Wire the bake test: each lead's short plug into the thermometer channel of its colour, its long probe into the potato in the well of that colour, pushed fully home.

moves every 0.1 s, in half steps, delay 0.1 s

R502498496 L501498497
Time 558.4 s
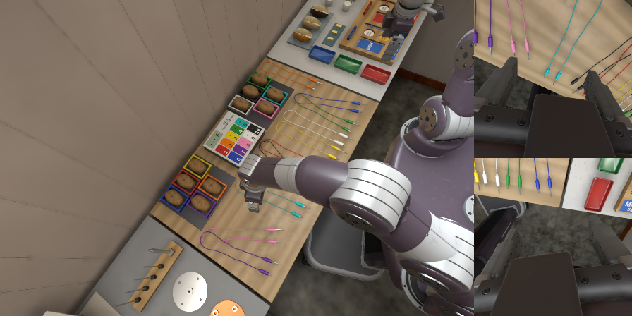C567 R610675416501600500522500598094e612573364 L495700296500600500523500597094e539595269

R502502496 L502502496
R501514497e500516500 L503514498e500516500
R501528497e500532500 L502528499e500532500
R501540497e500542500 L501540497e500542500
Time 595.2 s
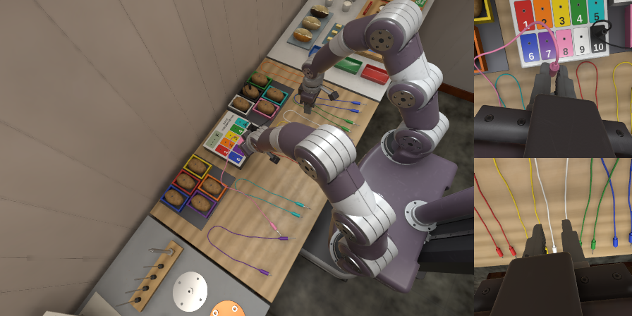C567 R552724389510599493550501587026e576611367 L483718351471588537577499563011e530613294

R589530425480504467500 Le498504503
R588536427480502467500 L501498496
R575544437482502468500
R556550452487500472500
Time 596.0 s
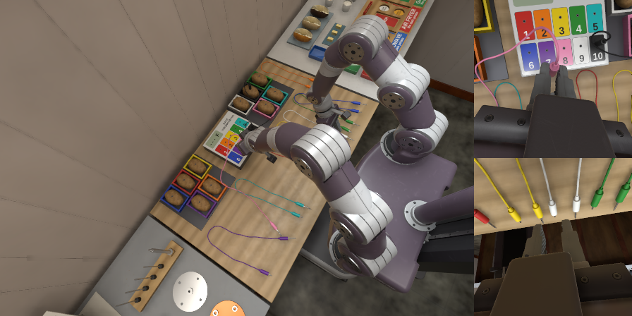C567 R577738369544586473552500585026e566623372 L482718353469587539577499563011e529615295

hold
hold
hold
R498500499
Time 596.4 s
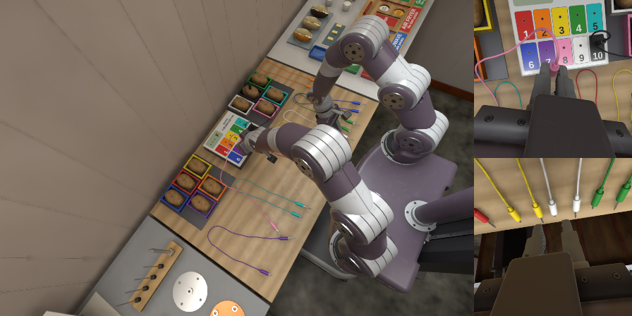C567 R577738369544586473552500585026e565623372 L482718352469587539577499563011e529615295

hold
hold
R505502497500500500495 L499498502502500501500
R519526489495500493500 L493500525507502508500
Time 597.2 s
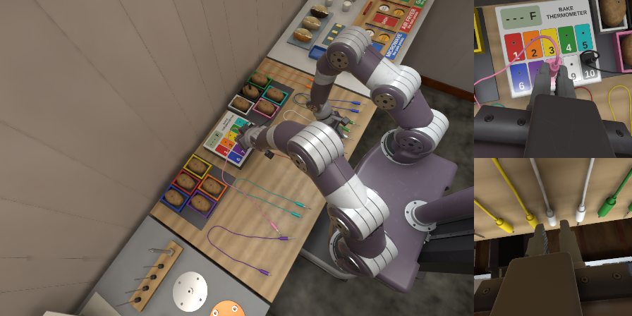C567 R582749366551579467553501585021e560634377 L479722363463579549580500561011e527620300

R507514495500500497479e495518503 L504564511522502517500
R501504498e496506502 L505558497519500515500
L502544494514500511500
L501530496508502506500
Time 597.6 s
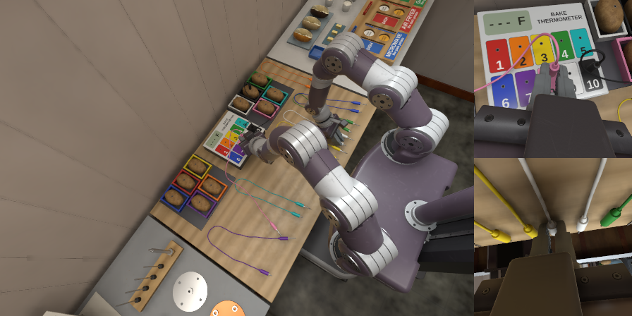C567 R583752366553578466553501585012e558640379 L479734367455566560580501559011e523632308

L501518498
L501510498
L502506497
L501506496
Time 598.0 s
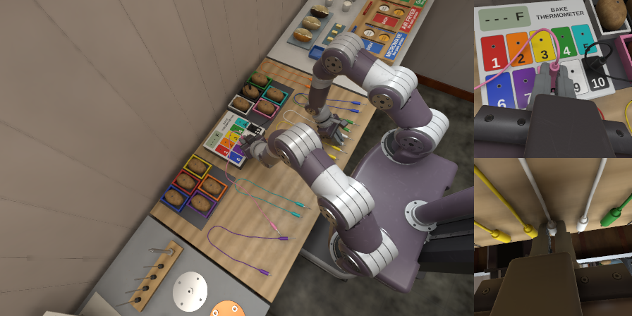C567 R583752366553578467553500585012e558640379 L479738367454563562581501559011e522637310

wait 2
L501500498
L501502498
L501508498
L502514497
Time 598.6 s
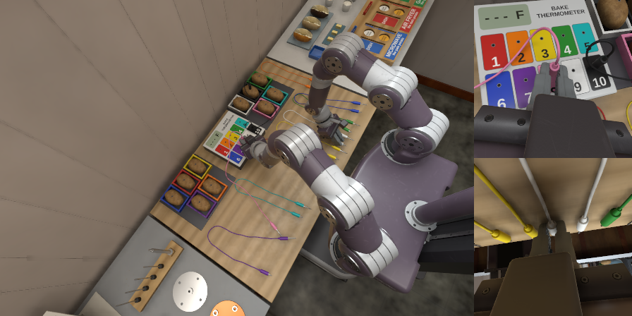C567 R583752366553578467553500585012e558640379 L479739366454564562581501559011e521637310

L502520497
L502522497
L504528495
L504532495498500496500
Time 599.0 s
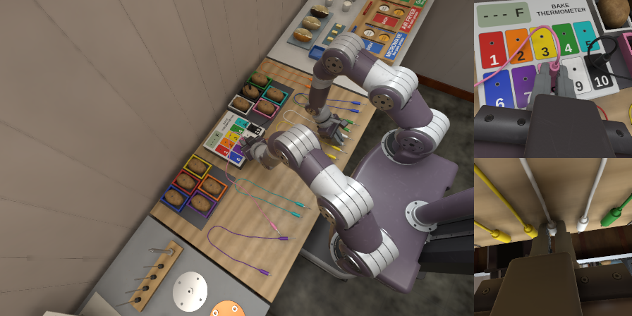C567 R583752365553578467552500585012e558640379 L479741366453562563581501559011e521640311

L504528495
L504526495
L502512497
L502500497492500494500
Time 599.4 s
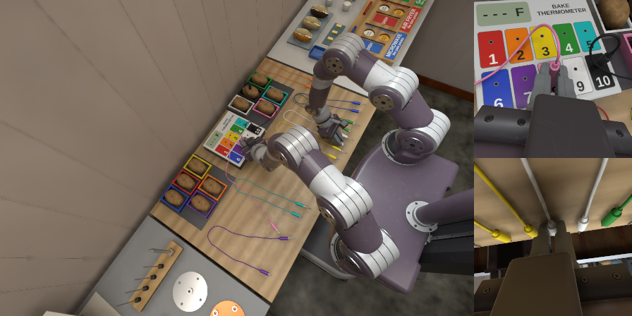C567 R583752365553578467552500585012e558640379 L479741366453560564581501559011e520641311

L501496498
hold
hold
hold
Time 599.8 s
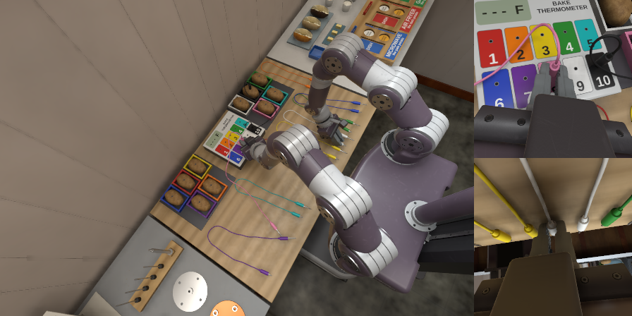C567 R583752365554577466553501585012e558640379 L479741366454564562581501559011e521640310

R494482501507500508500 L503496500500500500514
R482458504510500516500
R468438505512498520500
R452428506515496522500 L502494497
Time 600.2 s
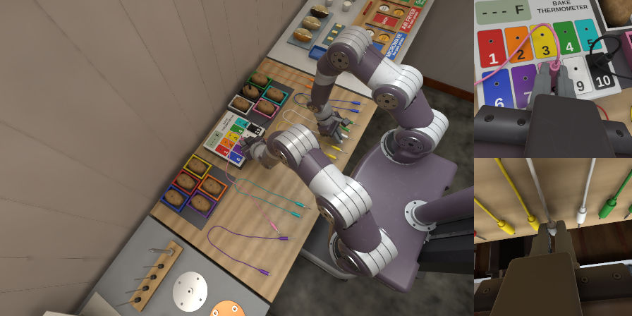C567 R580746366547583471552500585012e561633377 L479741366454564562581501559011e521639311

R439428506517492526500 L509480489494502495500
R431434504516490528500 L516460477485502490500
R426442500513490528500 L521450460477502487500
R420448501513490528500 L524448447472502483500
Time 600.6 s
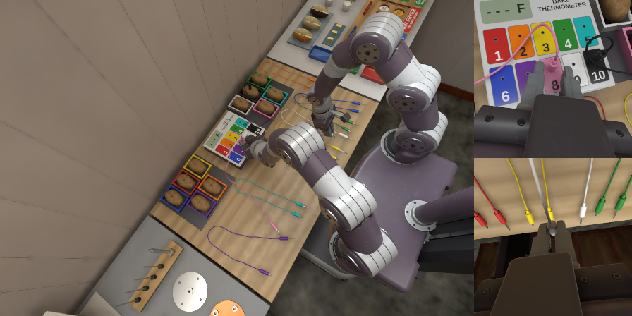C567 R566732368531594485547499588012e568615364 L481736363458570557581502558025e523634308

R415454502514490531500 L525452433469500481500
R411458503512492533500 L527460424468500480500
R411462503512492533500 L528470420468500480500
R409468505514492531500 L526478419468498480500
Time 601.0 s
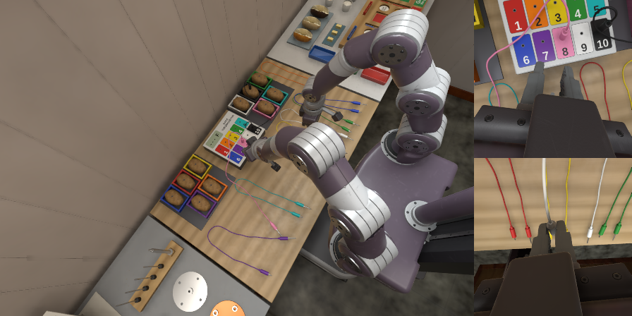C567 R547722368509600496541500591012e574607354 L487726349469586540582503557025e527618299

R405472507514492531500 L526486416469496478500
R403478510512494533500 L525490413470496476500
R403484513514496534500 L523496413471496475500
R404488516514496534500 L524502415470496474500
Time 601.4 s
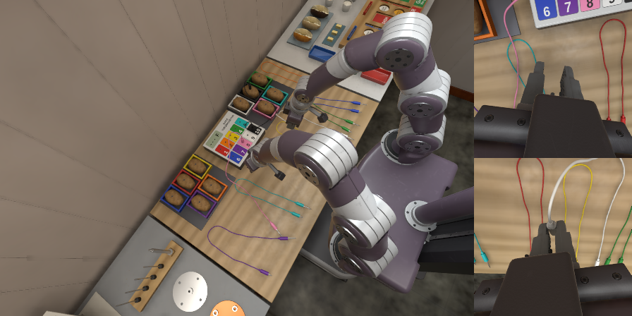C567 R526716370485599506536499593012e574605350 L492723331483597519581503559025e529611291

R404494521511498534500 L524506415469494475500
R406502528511500534500 L523508416470494476500
R418508532511504531500 L522512418469496478500
R436512529510504526500 L522516418468498480500
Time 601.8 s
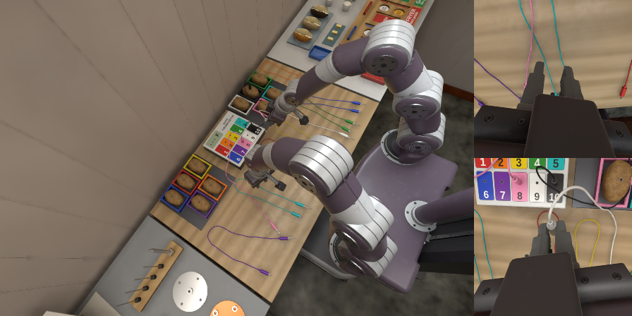C567 R505715376462591515535500594012e569609351 L497725313501600497579501561025e527610287

R465508518506502515500 L522522418469498478500
L522526418469498478500
L520530419470498476500
Re500502500 L518536425471498475500e445544515
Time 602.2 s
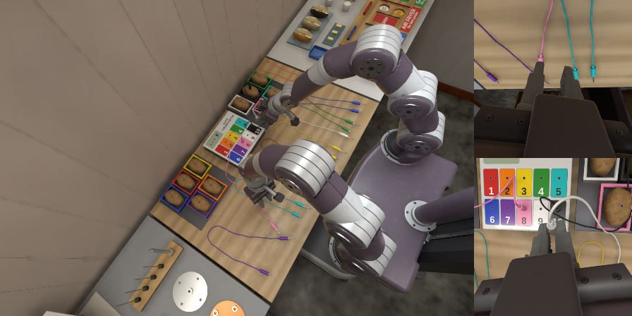C567 R498717379454587518536500593012e565613352 L501730295518595475578502562025e521614288

Re500502500 L513542441475500477500e444554522
L509544459479502481500
L507528478487502490500
hold
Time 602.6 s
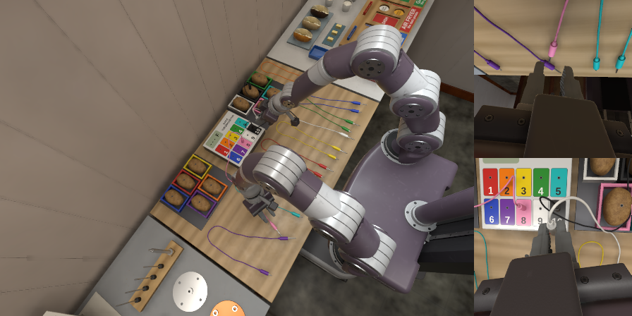C567 R498717379454587518536500593012e565613352 L503738285532586461578500562025e510625291

hold
hold
hold
hold
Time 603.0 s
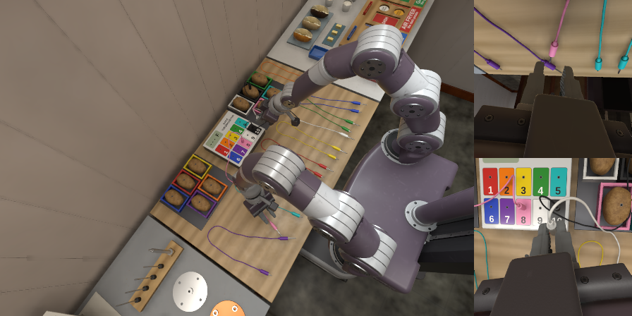C567 R499717379454587518536500593012e565613352 L504739284532585459579500562025e509627292

R482500491504496508500 L512526484492500494500
R465502483506492518500 L524554470486500489500
R459516478510490523500 L522560472486502489500
R463530476511490524500 L515552481489504491500
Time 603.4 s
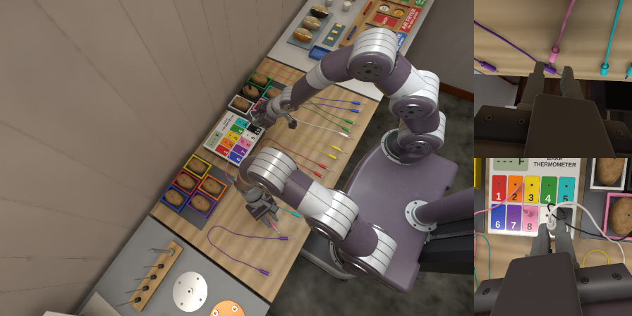C567 R493718377446582519533500595012e563614352 L507747280537580453579500562025e506633294

R481546482512494527500 L510534490494502495500
R497558490511496529500 L505516497497500500474
R504556495510496526500
R504548498508498519500
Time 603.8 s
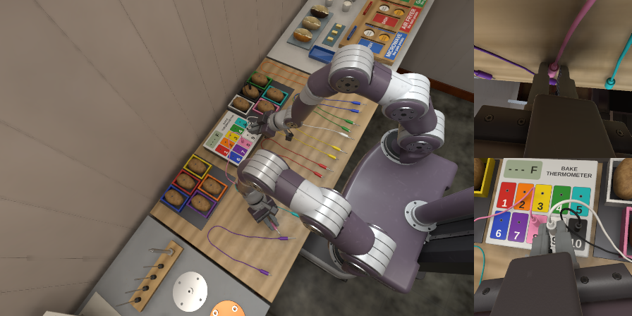C567 R489729374431569522529498596012e555624352 L508753278539577449579500561011e502642297

R497532500504500511500
R489518504
R484508508
R481502511
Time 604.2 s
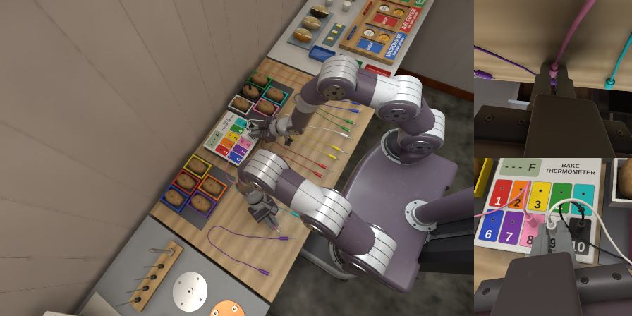C567 R487735374426563524528497596012e550633354 L508753278539577449579500561011e503642297

R487502507
R495504503
R500506500
R501506498
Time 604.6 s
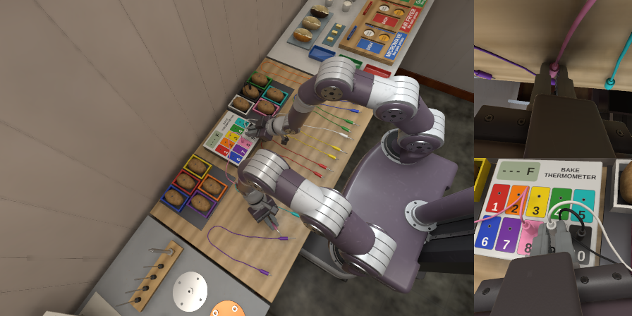C567 R485736376426563524528497596012e549635355 L508753278539577449579500561011e503642297

hold
hold
hold
R502506501
R503514500
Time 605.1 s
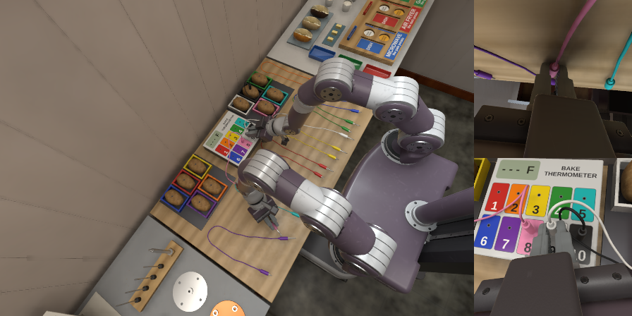C567 R485737376426563524528497596012e549636355 L508753278539577449579500561011e503642297

R503520500
R503522500
R503526500
R504528498
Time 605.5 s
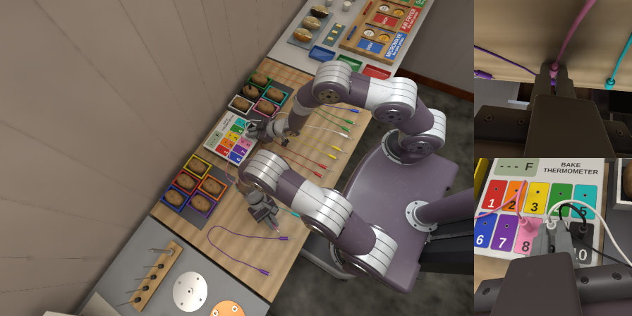C567 R485740376425562524528497596012e548639355 L508753278538577449579500561011e502642297

R506528499
R504526498
R503512500
R500500500
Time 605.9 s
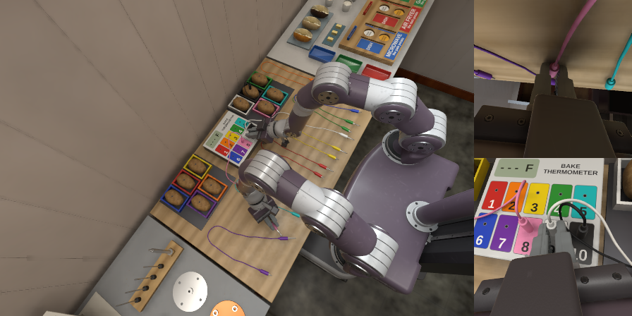C567 R485740376424560524529497596012e547640355 L508753278538577449579501561011e502643297

R500498500
hold
hold
R501498498500500500514 L493476502505498504500
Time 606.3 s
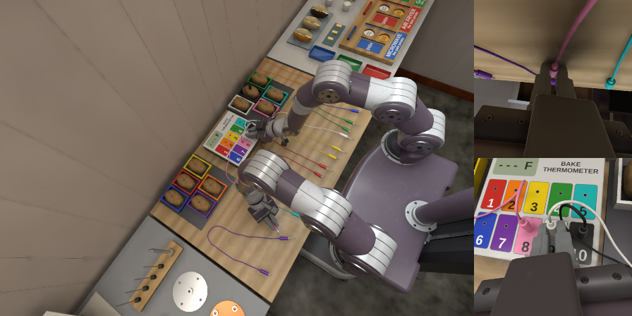C567 R485740376426563524528497596012e548638355 L508753278539577449579500561011e502643297

L485448506508494509500
L484422508511488511500
R506494499501500498500 L485406506514486514500
R515476497499502494500 L485396503518484516500
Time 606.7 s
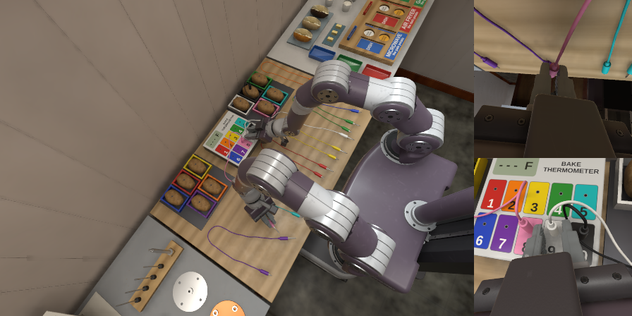C567 R484740376426563524528497596026e548638355 L505741280536583457576501565011e506631292

R531460494496502486500 L485394503518482519500
R553448494493502479500 L486394502520482520500
R572444496490506474500 L488396499521484522500
R590452499488508470500 L492400501523484523500
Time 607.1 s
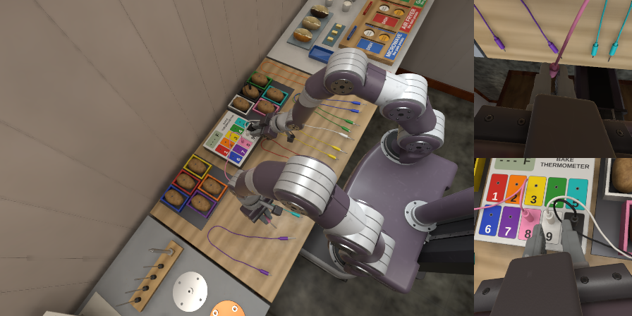C567 R493731375435572523530497595026e554628353 L501718280526593475566502575011e519610278

R600462502488510470500 L493404502523484523500
R604474503486512469500 L496406505521486525500
R607482506486512469500 L497408508523490526500
R608488509486514469500 L497410510521496529500
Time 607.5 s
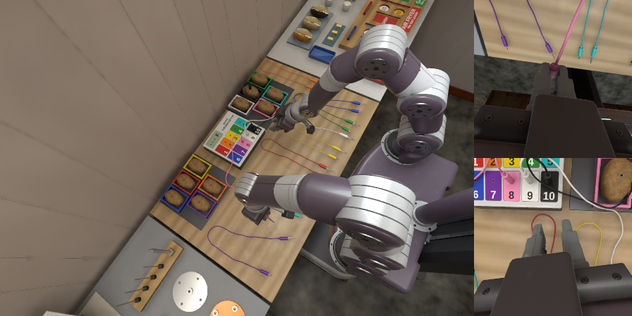C567 R515724375454587519537499593026e567613352 L499697281509599494558500582011e540596265

R606494507485516470500 L496408515516500531500
R604500511485518470500 L496408525515504532500
R603504512484520472500 L494410533516508531500
R600506515484522472500 L497410546518514529500
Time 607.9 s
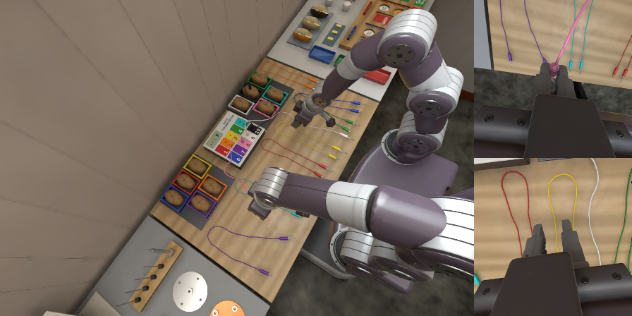C567 R537723377475596514548500588026e577606353 L498677285485599507558503581011e562592255

R596506514484522475500 L503414561516518528500
R591508511483524476500 L515424575515524522500
R587510510485526478500 L528436584515530517500
R584512510483526479500 L540448588513534513500
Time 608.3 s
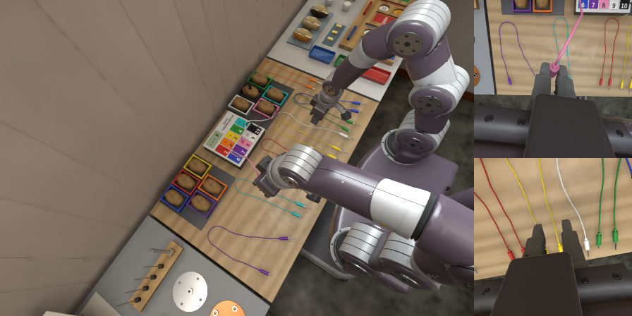C567 R555724379492600505560501580026e583604358 L499661297469593520567506574011e572593247

R581514510482526481500 L552458589511536509500
R577514509484528482500 L563466588511536506500
R571512510485528483500 L572474587510536503500
R562512508486526486500 L576478585507536501500
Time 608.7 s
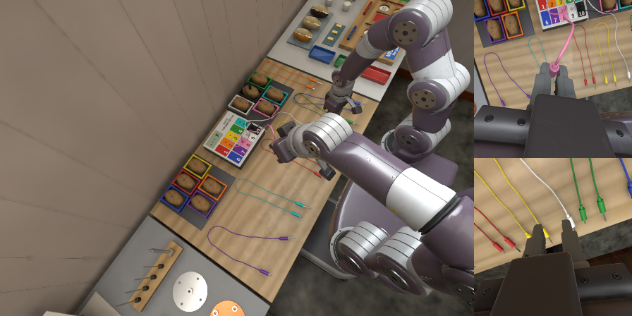C567 R574727381507599491577501564026e586606365 L512650319470588537585507552011e571593243

R549510506487522490500 L577480583506536499500
R529506502 L578484582507534498500
R511502499498504496500 L577486583507532498500
L569488587504530498500
